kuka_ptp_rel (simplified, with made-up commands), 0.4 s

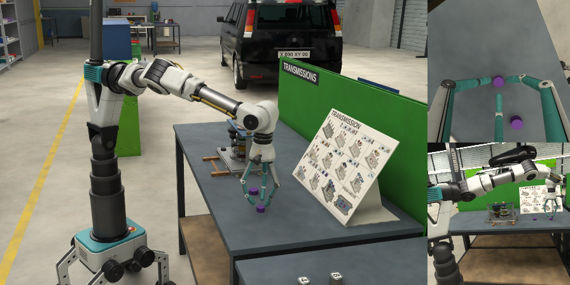R joints 58 115 -94 51 -52 71 19, 94 -884 39, 0 0 -100, 0 100 0, 37, tips 0 -25 199, 22 12 199, -21 13 199. Torso joints 284. Base. Camera -876 -1723 665, 64 70 -32, 74 -67 0

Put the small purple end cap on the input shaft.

PTP_REL {A1 1.72, A2 -1.56, A3 -4.08, A4 -0.43, A5 1.37, A6 -2.52, A7 -0.50}
GRIP(36.9)
